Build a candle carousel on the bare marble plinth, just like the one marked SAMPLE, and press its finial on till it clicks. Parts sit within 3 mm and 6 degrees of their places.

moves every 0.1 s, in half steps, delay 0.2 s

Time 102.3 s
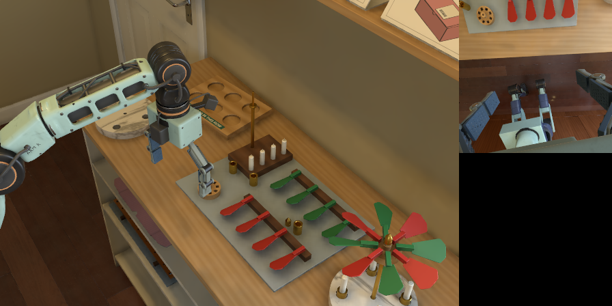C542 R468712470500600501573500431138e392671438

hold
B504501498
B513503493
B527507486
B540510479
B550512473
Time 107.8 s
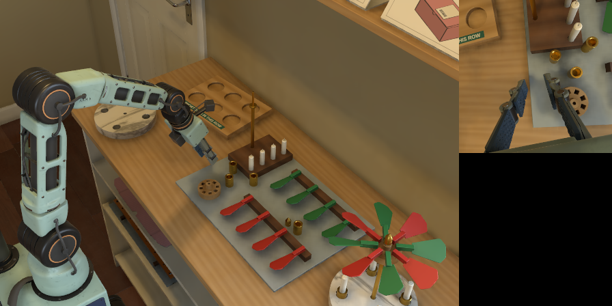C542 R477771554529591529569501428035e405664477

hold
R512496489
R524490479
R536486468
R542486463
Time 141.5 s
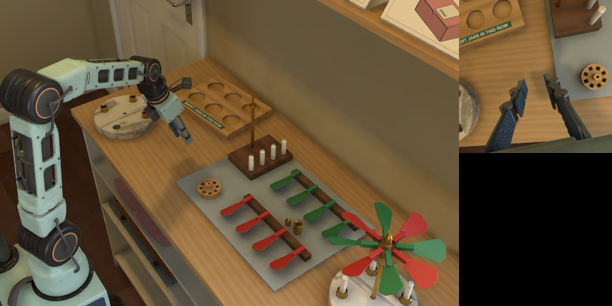C542 R464760560525594524562503422035e401663475

R581506431496524501500
R582508429497522500500
R579508429499522501500
R581508431499522501500
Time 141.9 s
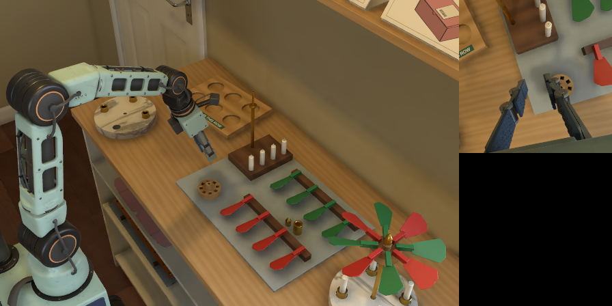C542 R484762542528595517546502411035e405663475

R583508428497522500500
R582510429497520500500
R579510432499520501500
R581510431500518500500
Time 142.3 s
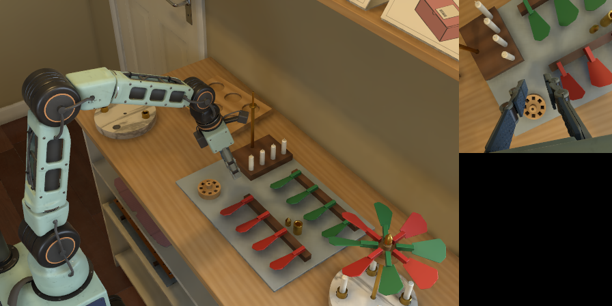C542 R500764529529595512533502406035e412665477

R582510429499518499500
R582512429497518500500
R581514431497516500500
R578516434499514499500
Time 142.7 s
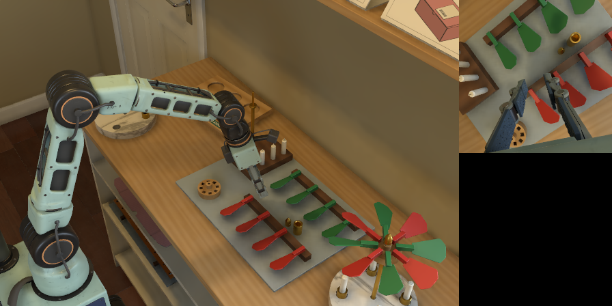C542 R518766513529595507519501402035e423669479

R573518438499514499500
R556518452500510500500
R536516468500506500500
R517508483
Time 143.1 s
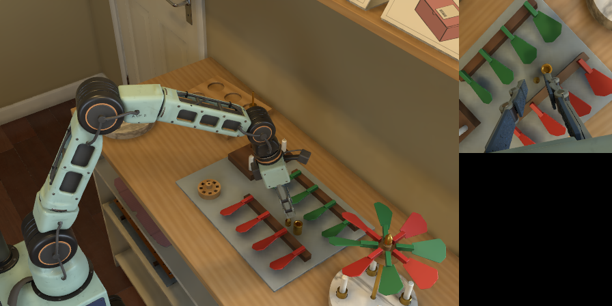C542 R534770500528596503509501400035e434674480

R506504494
R500500500
hold
hold
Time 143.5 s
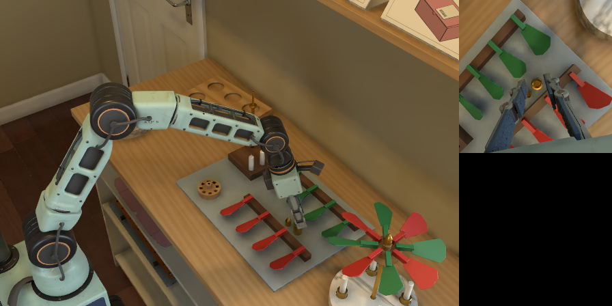C542 R538772496529596503507501400035e436675480

hold
R501512501
R503526500
R503530500
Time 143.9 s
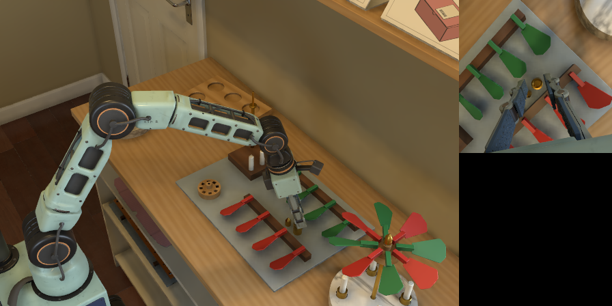C542 R538772497529596503507501400035e437676480

R503524500
R500514500
R500506500
hold
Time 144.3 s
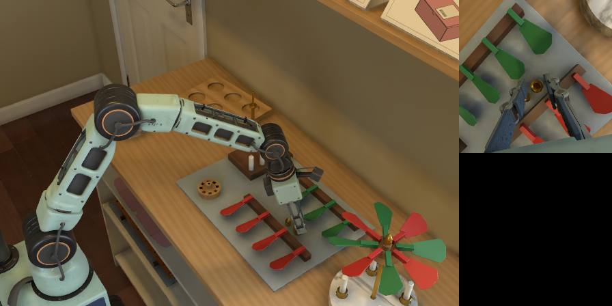C542 R538778496529596503507501400035e438677480

R500500500501500499465
hold
hold
hold
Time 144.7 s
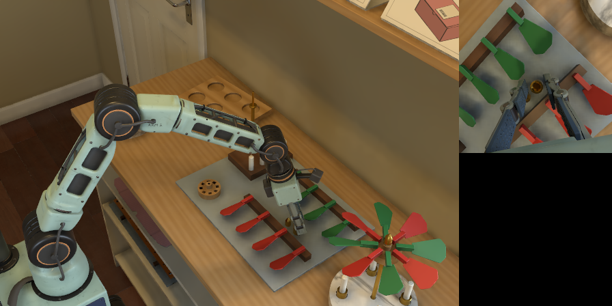C542 R538778496529596503507501400024e438677480

hold
hold
hold
hold
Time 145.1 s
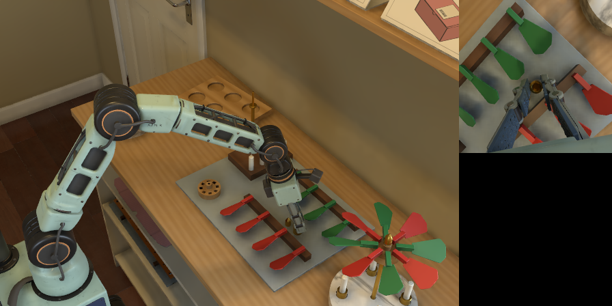C542 R538778496529596503507501400023e438677480

R499482501
R497464503
R484448512500496500500
R468442525499492501500
R451440541499488499500
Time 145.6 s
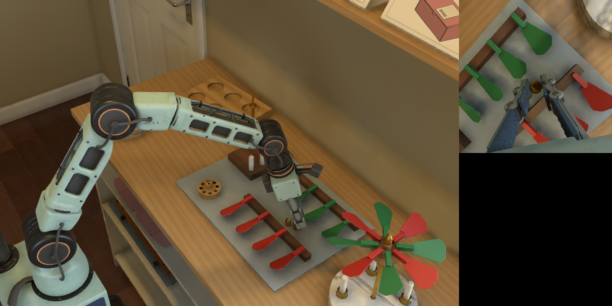C542 R537771498529596504508501400023e435675479

R435452554500486500500
R424466559499486501500
R420480564499484501500
R418490565501482501500
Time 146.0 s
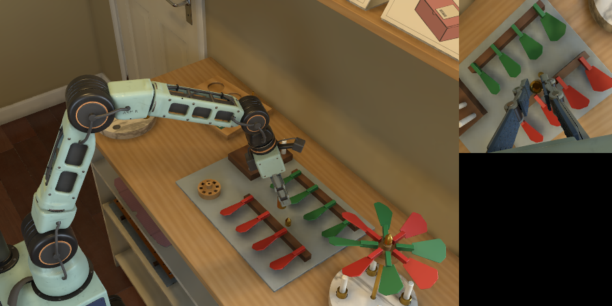C542 R523761508529595506518500402023e423669478

R415496565501482501500
R415500565500482503500
R417502563499480501500
R415506565501480501500
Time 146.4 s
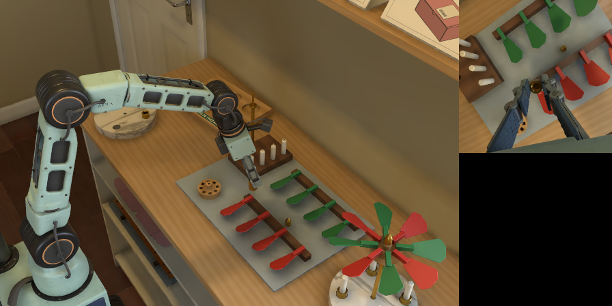C542 R503760524528596510533500405023e412665476

R412506565501480501500
R417506563501480501500
R414506566500478500500
R415506565499478501500
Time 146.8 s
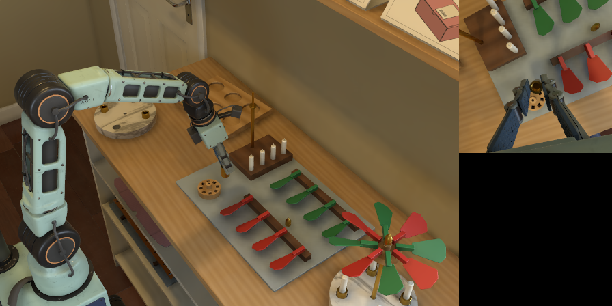C542 R484761538526595515547500412023e405663474

R417506566500478503500
R417506566501478501500
R418504565500478500500
R415504565500478500500
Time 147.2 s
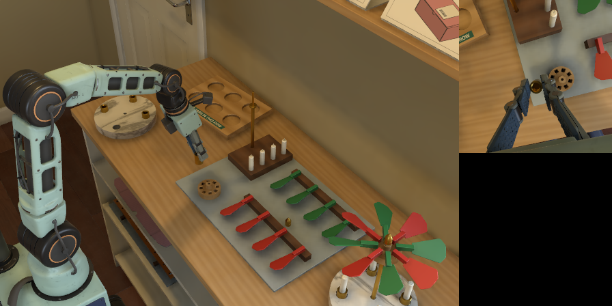C542 R468762551524595518559500419023e401663474

R417506566501478501500
R417506566501480501500
R418506565501480501500
R415506568501480501500
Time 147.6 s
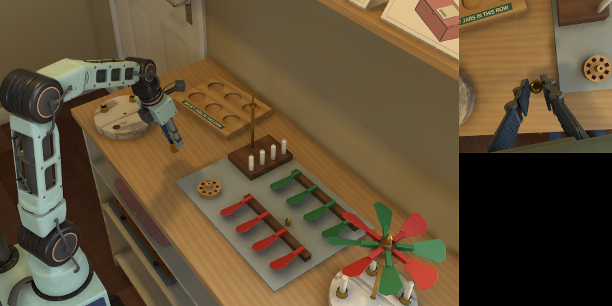C542 R449763565521595521571500430023e400663477

R418506565500480500500
R417506566500480500500
R417506566501482501500
R415508568501484501500
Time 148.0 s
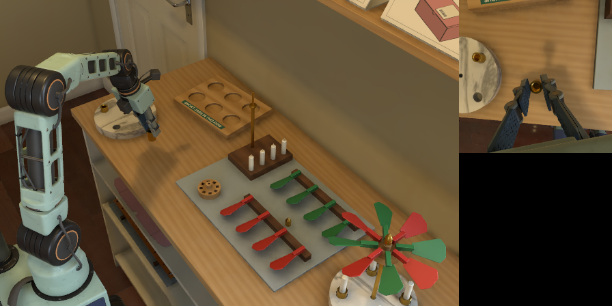C542 R431765579517596524581500441023e400664484

R417510566501484501500
R422514564501486499500
R427518559501488499500
R443520544501490501500
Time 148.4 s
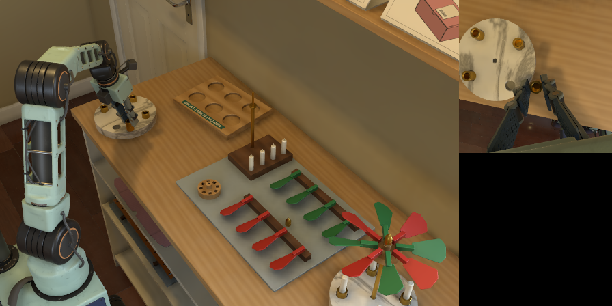C542 R410768596514596526588500452023e400668494

R461516529501494501500
R480510514501496501500
hold
hold
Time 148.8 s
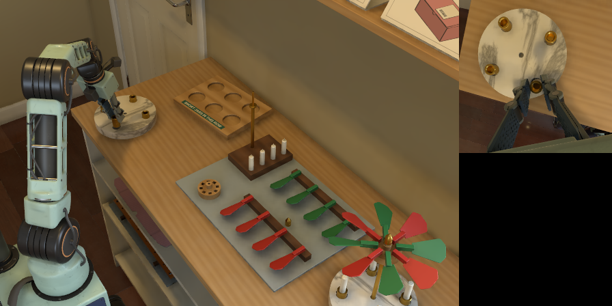C542 R403771601513596526590500456023e399671501

hold
R501500501
R501504501
R503508500
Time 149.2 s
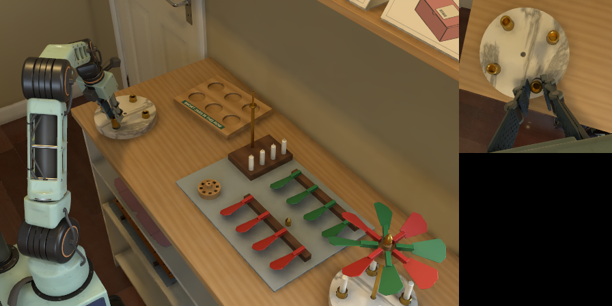C542 R403771601512596527590501456023e399671501

R501510499
R500510500
R500510500
R500512500
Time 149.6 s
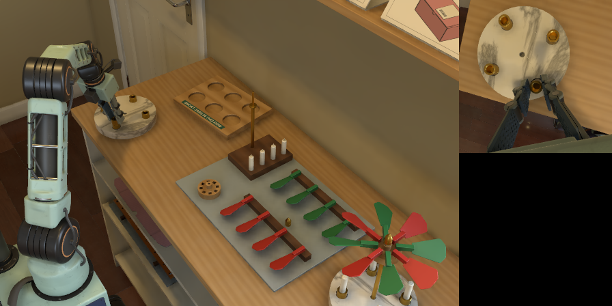C542 R403773601512596527590501456023e400671502

R500512500
R500512500
R500510500
R500510500
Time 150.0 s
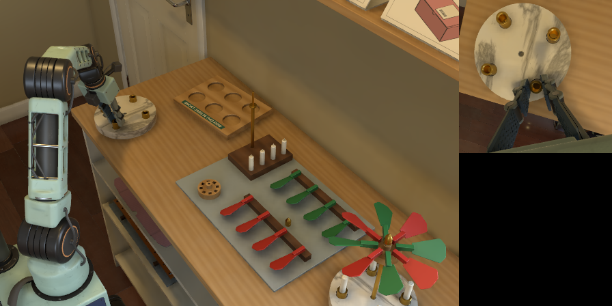C542 R404776601513596527590500456023e400672503

R499508499
hold
hold
R500502500499500501512
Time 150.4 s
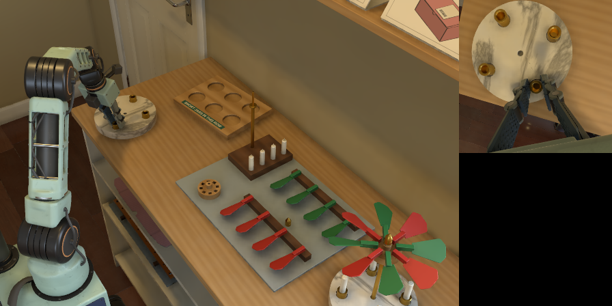C542 R404777601513595527590501456023e400672503

hold
hold
hold
hold
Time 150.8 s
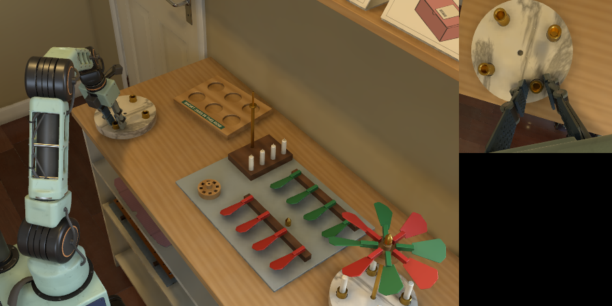C542 R403777601512596526590501456035e400672504

hold
R500482500500500500493
R503464500
R514450492
R533448482501500499500
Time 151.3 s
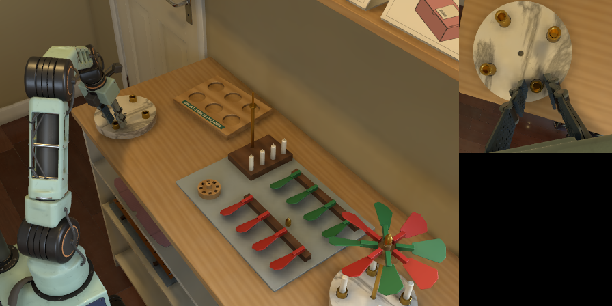C542 R404772601512596526590501456028e400671502

R559446471
R579454461501500499500
R590466455503500500500
R596476452
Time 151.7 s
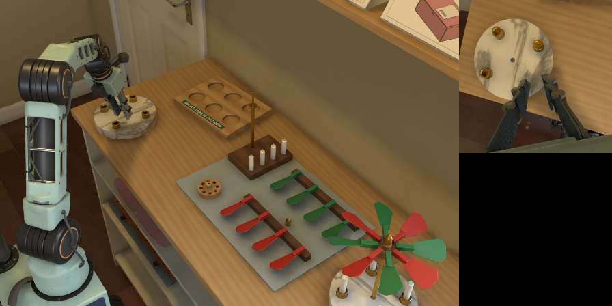C542 R415763595513595528590501456028e401667493

R601482452503500497500
R603486451
R599490450503502497500
R599492452
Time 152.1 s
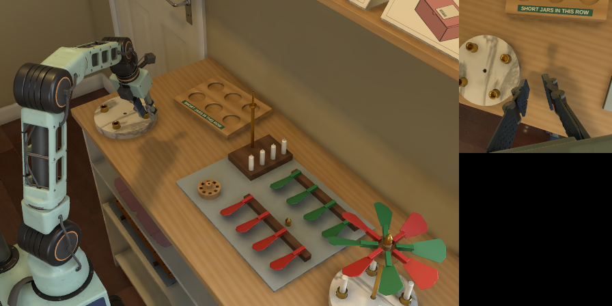C542 R440758583514594530590501456028e403665484

R601492450503500497500
R604494450503500497500
R603496451503500497500
R600498454503500497500
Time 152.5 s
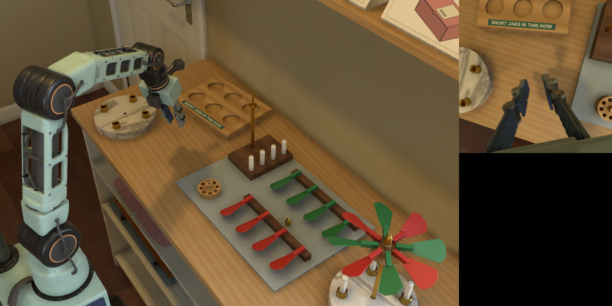C542 R460756574515593533590501456028e406664480

R603500451503500497500
R600502451504502499500
R601504452
R601508452503500497500
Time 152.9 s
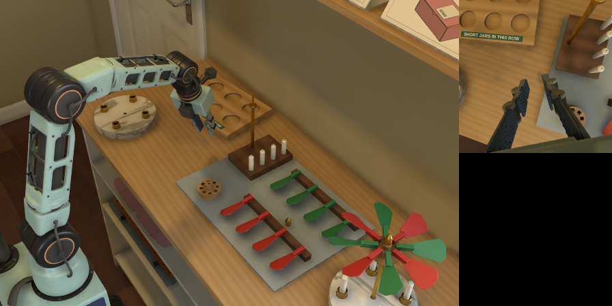C542 R482756564516592535590501456028e412665479

R599514452
R593520455503500497500
R569524467
R546524478
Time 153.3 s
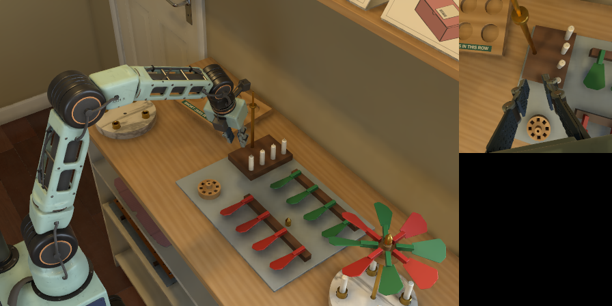C542 R503759554517591537590501456028e423669479

R521514491
hold
hold
hold
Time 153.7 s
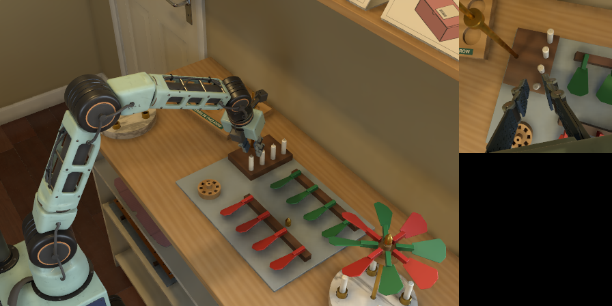C542 R510762551518591537590501456028e427671480

R497512500
R494526500501500499500
R496532501
R499530501
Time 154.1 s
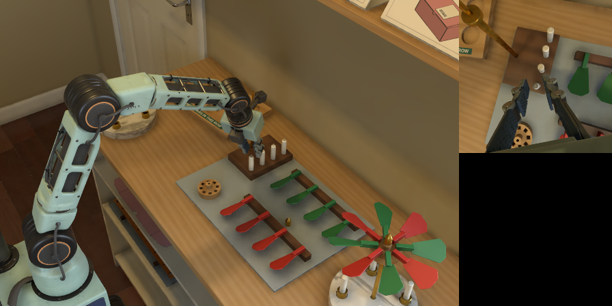C542 R509765551518591538590500456028e427671480

R499528501
R500522500
R499512499
hold
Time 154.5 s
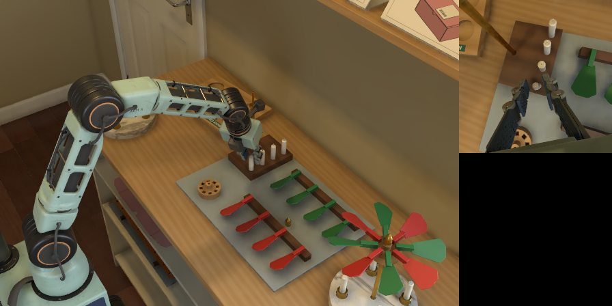C542 R509771551518591538590500456028e429672480

hold
R500498500500500500472
hold
hold
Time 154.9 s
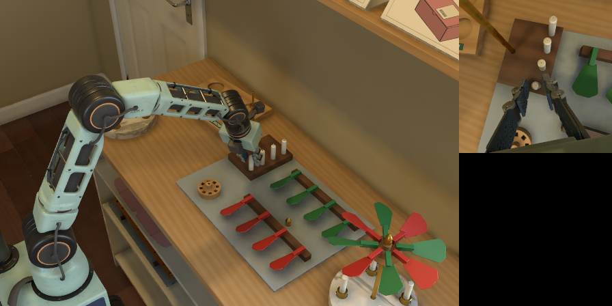C542 R509772551518591538590500456027e429672480

hold
hold
hold
hold
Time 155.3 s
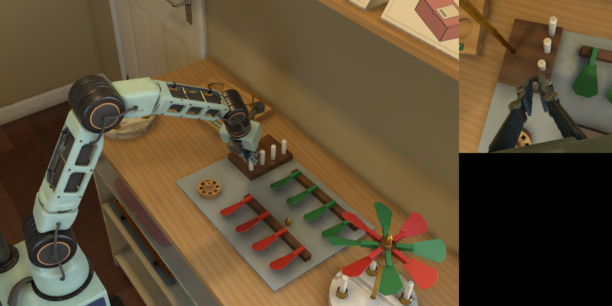C542 R509771551518591538590500456012e429672480

hold
R500484500
R500468500
R499462501
R494466506
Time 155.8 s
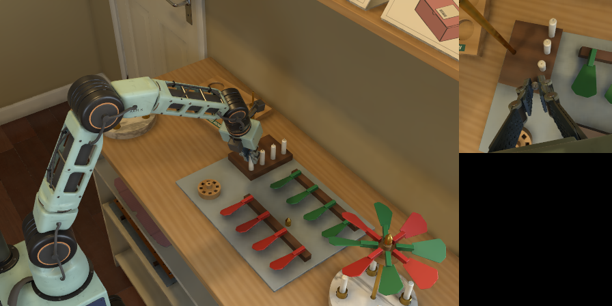C542 R509768551518591538590500456012e428671480

R478468521
R458470537
R440474555
R427478565
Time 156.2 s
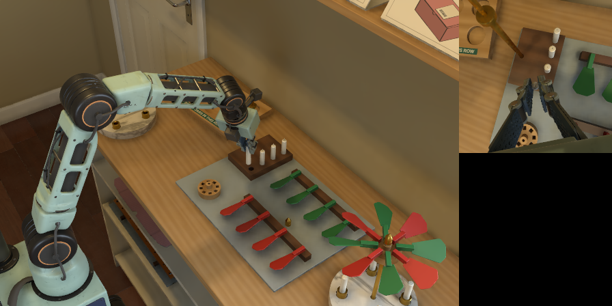C542 R502760557518591538590500456012e423669480

R424480571
R421480573
R422482572
R422484569
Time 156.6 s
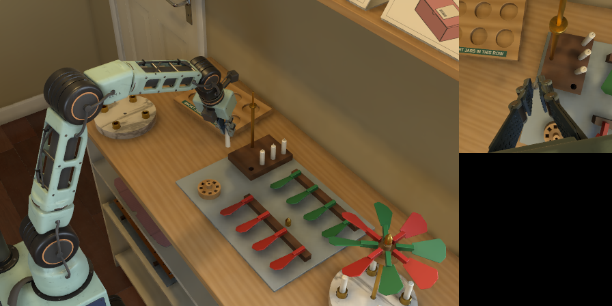C542 R487756570518591538590500456012e416667483

R421488571
R422490572
R421492573
R419496572
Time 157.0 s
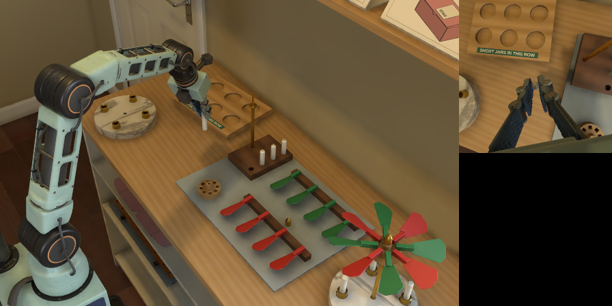C542 R470753585518591537590500456012e412667487

R419500569
R419504572501500501500
R421508571
R421508571
